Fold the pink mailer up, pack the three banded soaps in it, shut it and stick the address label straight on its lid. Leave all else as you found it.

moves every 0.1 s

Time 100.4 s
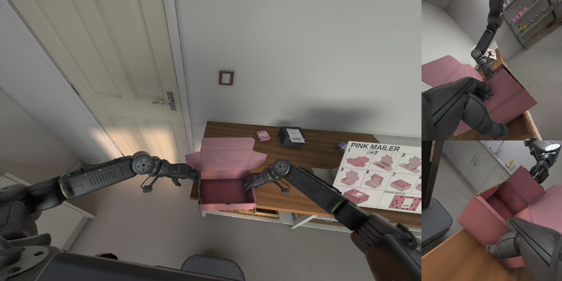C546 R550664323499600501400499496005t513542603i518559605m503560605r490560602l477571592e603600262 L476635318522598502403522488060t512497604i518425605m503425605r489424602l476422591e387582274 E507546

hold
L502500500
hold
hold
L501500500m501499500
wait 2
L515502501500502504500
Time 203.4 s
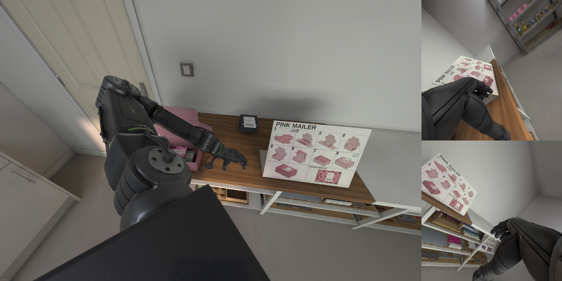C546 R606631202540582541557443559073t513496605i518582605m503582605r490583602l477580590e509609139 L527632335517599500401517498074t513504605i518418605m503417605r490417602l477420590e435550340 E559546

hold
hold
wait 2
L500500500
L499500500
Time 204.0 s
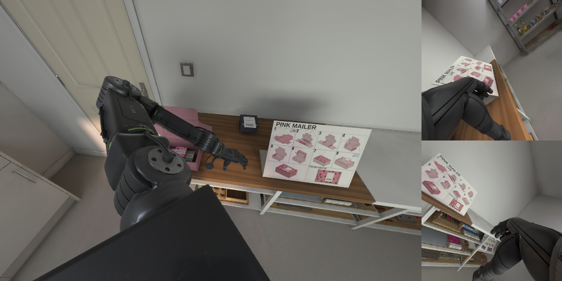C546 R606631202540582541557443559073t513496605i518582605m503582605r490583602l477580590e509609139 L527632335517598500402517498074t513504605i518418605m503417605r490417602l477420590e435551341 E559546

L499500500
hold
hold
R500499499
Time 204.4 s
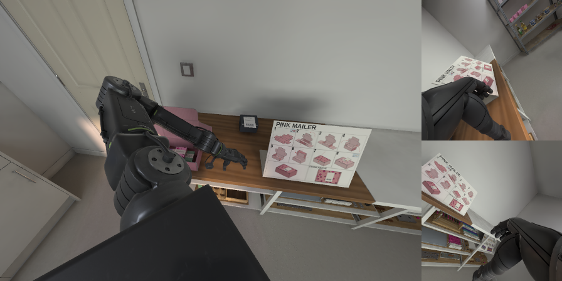C546 R606631202540582541557443559073t513496605i518582605m503582605r490583602l477580590e509609139 L527632335517598500402517498074t513504605i518418605m503417605r490417602l477420590e435551341 E559546

R500495499e500495500 L500495499e501494501
R500487499e500487500 L500487499e501486501
R500480499e500479500 L500480499e501479501
R500478499e500477500 L500477500e501477500
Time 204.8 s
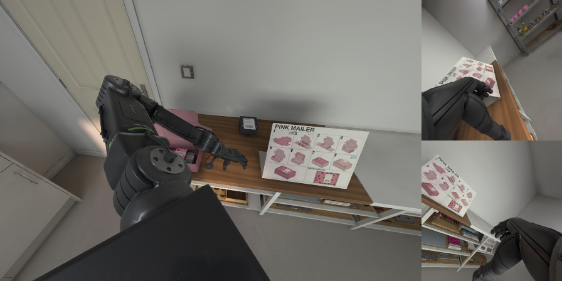C546 R606631202540582541557443559073t513496605i518582605m503582605r490583602l477580590e509610139 L527632335517598500402517498074t513504605i518418605m503417605r490417602l477420590e436551341 E559546

R500483499e500482500 L500482500e500482500
Re500490500 Le500490500
hold
R500499500 L500499499
hold
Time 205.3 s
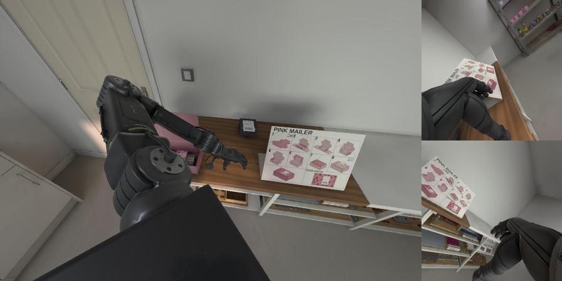C546 R606632202540582541557443559073t513496605i518582605m503582605r490583602l477580590e509609139 L527632335517598500402517498074t513504605i518418605m503417605r490417602l477420590e436550341 E559546

hold
hold
B500501501
B500504507
B501509517
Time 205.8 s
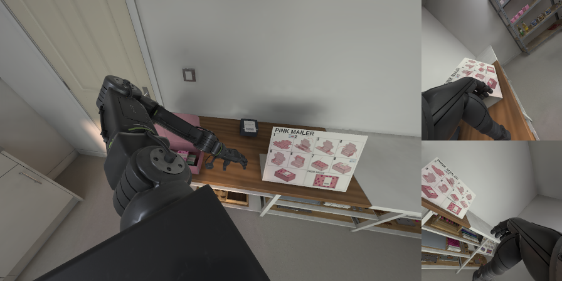C546 R606632202540582542557443559073t513496605i518582605m503582605r490583602l477580590e509609139 L526632335517599500402517498074t513504605i518418605m503417605r490417602l477420590e436550342 E559546

B501516528
B501522538
B501527547
B501531555
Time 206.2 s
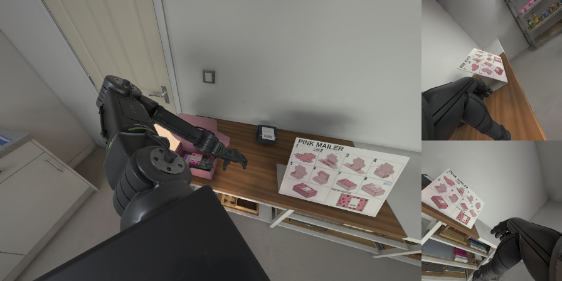C546 R606632202539582541557443559073t513496605i518582605m503582605r490583602l477580590e508609137 L526632335517599500402517498074t513504605i518418605m503417605r490417602l477420590e438550341 E559546

B501535563
B500539569
B500542573
B500543576
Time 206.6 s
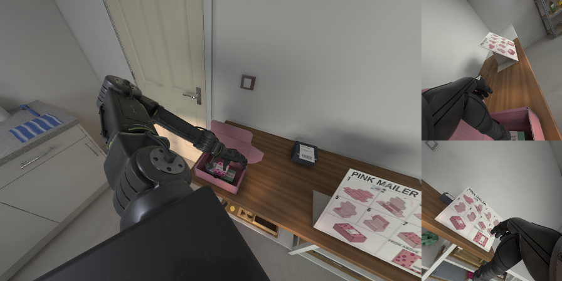C546 R606632202539582541557443559073t513496605i518582605m503582605r490583602l477580590e507609137 L526632335517599500402517498074t513504605i518418605m503417605r490417602l477420590e440550340 E559546

B501544578
B501544579
B500544577
B500542574
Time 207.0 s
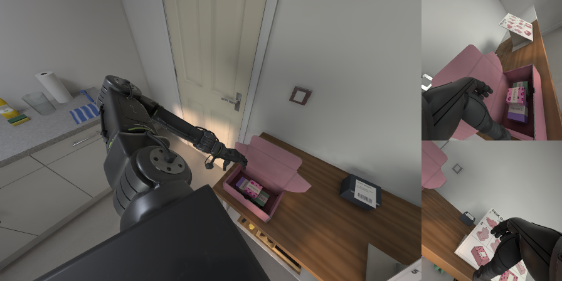C546 R606632202539582541557443559073t513496605i518582605m503582605r490583602l477580590e508609136 L526632335517598500402517498074t513504605i518418605m503417605r490417602l477420590e440550340 E559546

B500539570
B501536564
B501533557
B501528549
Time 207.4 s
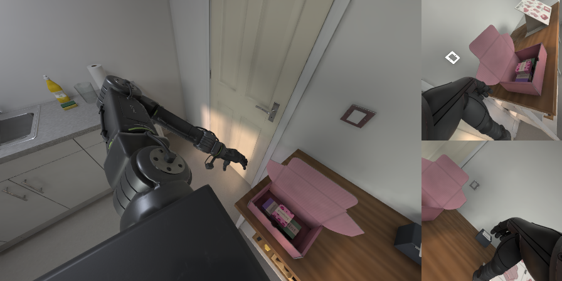C546 R606631201540582541557443559073t513496605i518582605m503582605r490583602l477580590e509609137 L527632335517598500402517498074t513504605i518418605m503417605r490417602l477420590e439550340 E559546

B501522539
B501517530
B500511520
B500505509
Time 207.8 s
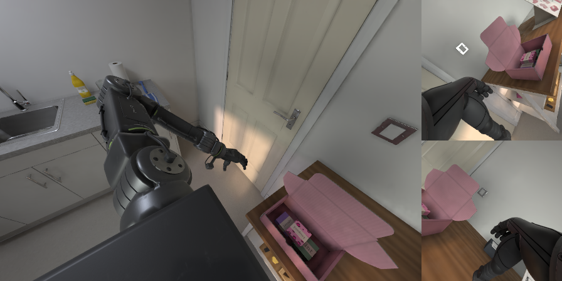C546 R606631201540582541557443559073t513496605i518582605m503582605r490583602l477580590e510609138 L527632335517598500402517498074t513504605i518418605m503417605r490417602l477420590e436550340 E559546

hold
hold
hold
hold
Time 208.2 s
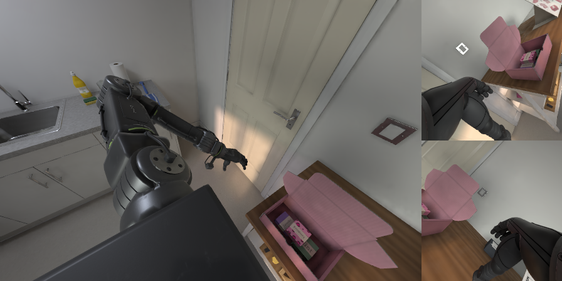C546 R606632202540582541557443559073t513496605i518582605m503582605r490583602l477580590e509609140 L527632335517598500402517498074t513504605i518418605m503417605r490417602l477420590e435550341 E559546

hold
hold
hold
hold
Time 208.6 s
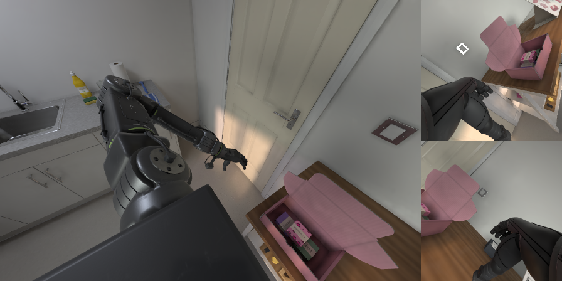C546 R606631202540582541557443559073t513496605i518582605m503582605r490583602l477580590e510609139 L527632335517598500402517498074t513504605i518418605m503417605r490417602l477420590e436550341 E559546

E495501
E476501
E447503
E413504
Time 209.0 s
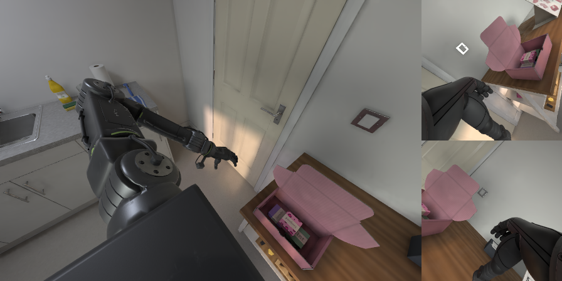C546 R609631216534582546548443566073t513496605i518582605m503582605r490583602l477580590e521609141 L512632338517598502403517485074t513504605i518418605m503417605r490417602l477420590e421550331 E551546

E385505
E367506
E363506
E372506
